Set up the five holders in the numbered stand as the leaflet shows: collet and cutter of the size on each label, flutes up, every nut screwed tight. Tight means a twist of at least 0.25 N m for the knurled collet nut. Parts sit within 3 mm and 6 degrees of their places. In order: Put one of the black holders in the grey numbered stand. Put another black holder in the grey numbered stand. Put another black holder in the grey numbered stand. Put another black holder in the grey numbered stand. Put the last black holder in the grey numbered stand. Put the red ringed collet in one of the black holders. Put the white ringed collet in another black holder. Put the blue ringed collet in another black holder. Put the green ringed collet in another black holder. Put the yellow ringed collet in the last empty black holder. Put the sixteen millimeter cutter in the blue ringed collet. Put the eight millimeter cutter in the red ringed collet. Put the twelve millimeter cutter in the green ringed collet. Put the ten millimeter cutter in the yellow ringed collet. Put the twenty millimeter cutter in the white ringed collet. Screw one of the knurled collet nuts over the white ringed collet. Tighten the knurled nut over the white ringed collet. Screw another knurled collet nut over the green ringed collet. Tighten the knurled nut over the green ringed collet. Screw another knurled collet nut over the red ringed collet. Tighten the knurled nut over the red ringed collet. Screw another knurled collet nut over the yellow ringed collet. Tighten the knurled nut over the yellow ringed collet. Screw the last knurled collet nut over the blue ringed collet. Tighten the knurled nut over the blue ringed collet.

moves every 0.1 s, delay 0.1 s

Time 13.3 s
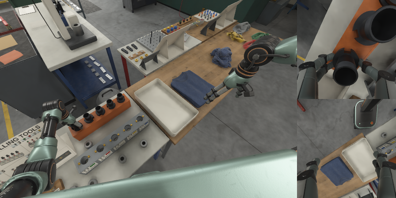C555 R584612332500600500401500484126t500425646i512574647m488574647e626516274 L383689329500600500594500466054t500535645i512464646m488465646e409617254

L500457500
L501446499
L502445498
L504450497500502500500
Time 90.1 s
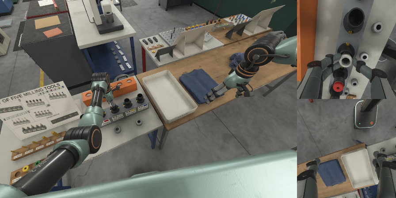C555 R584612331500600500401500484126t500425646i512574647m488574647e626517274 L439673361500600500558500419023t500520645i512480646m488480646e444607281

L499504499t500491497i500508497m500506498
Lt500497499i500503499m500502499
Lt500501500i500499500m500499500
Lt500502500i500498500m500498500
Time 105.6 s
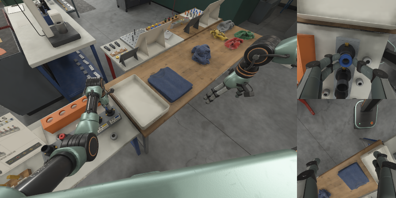C555 R584612332500600500401500484126t500425646i512574647m488574647e626516274 L432675356499600500569501428027t500522645i512477646m488478646e440612276

Lt500507500i500493500m500494500
Li500496500
hold
hold
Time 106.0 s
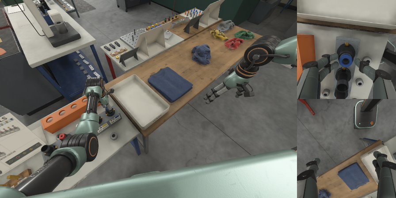C555 R584612332500600500401500484126t500425646i512574647m488574647e626517274 L432675355499600500569500428040t500529645i512472646m488473646e440612276

hold
hold
L499498499
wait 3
L500491499
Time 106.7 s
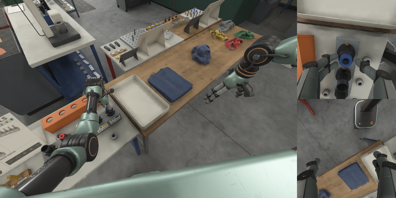C555 R584612332500600500401500484126t500425646i512574647m488574647e626517274 L432675355499600500569500428041t500530645i512472646m488472646e440612276

L499482498
L494475494500501499500
L488473489500502499500
L478480482500502500500
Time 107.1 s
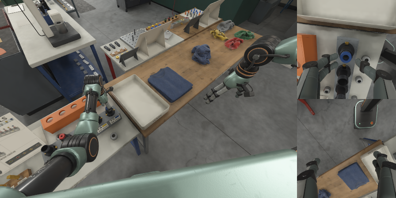C555 R584612331500600500401500484126t500425646i512574647m488574647e626517274 L431669355500600500569500427041t500530645i512472646m488472646e440613275

L471491475499502500500
L462496468499503500500
L458497465500504500500
L458498465500503499500
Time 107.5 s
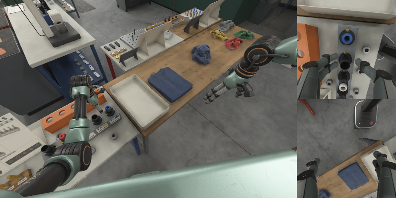C555 R584612331500600500401500484126t500425646i512574647m488574647e626517274 L420664346500600500566500425041t500530645i512472646m488472646e433617268

L461498468500503499500
L466498472500503500500
L471498476
L478502481499502500500
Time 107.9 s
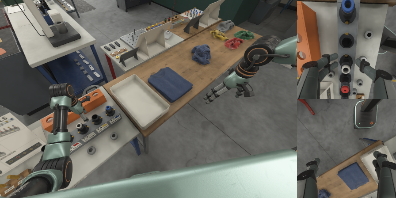C555 R584612332500600500401500484126t500425646i512574647m488574647e626517275 L403663332500600501562500422041t500530645i512472646m488472646e416620253

L483506486
L491508492
L496507496
L499504498
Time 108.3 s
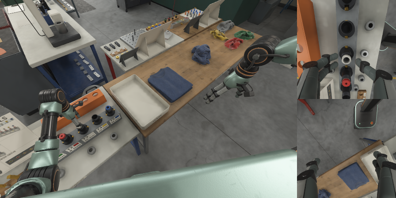C555 R584612332500600500401500484126t500425646i512574647m488574647e626516275 L397665327500600500561500421041t500530645i512472646m488472646e412620250

hold
hold
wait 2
B499502504
B496510515
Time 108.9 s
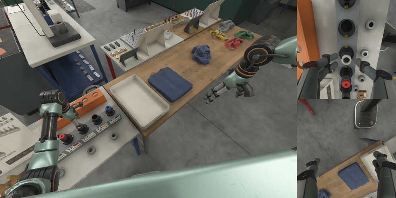C555 R584612332500600500401500484126t500425646i512574647m488574647e626516274 L397666327500600500561499421041t500530645i512472646m488472646e412620250

B492521532
B487532549
B484540561
L493502496 B481544568
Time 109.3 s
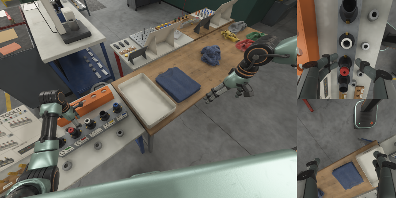C555 R582612331499600500401499484126t500425646i512574647m488574647e619516275 L395666326500600499561500421041t500530645i512472646m488472646e405620245

B480546571
B481543568
B484538560
B487530549
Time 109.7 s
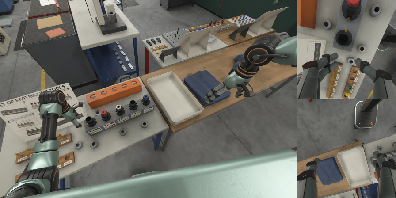C555 R584611331500600500401500484126t500425646i512574647m488574647e628517274 L398667326501600500561499421041t500530645i512472646m488472646e414620249

B491522535
B496511518
hold
hold
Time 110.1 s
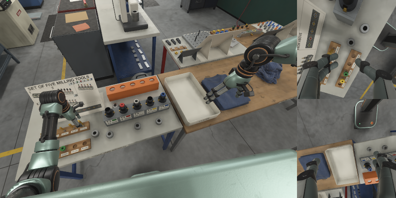C554 R585611332501600500401501484126t500425646i512574647m488574647e628516276 L398667327501600500561499421041t500530645i512472646m488472646e414620251

hold
hold
hold
hold
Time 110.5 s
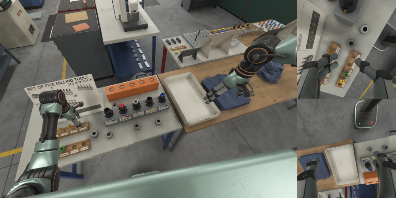C555 R584612331500600500401500484126t500425646i512574647m488574647e625517274 L397666326500600500561500421041t500530645i512472646m488472646e411620249

hold
hold
hold
hold
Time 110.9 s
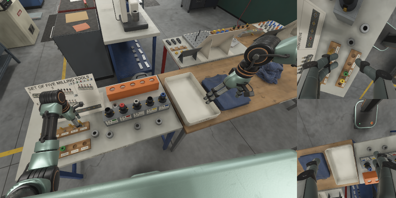C555 R584612332500600500401500484126t500425646i512574647m488574647e626516275 L397666327500600500561499421041t500530645i512472646m488472646e412620250

L495503495
L488508489
L480515482
L474520477
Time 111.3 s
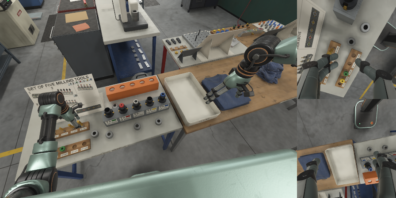C555 R584612332500600500401500484126t500425646i512574647m488574647e625516274 L395668325500600499561499421041t500530645i512472646m488472646e410620247

L469524473
L466527471
L465528470
L466527470
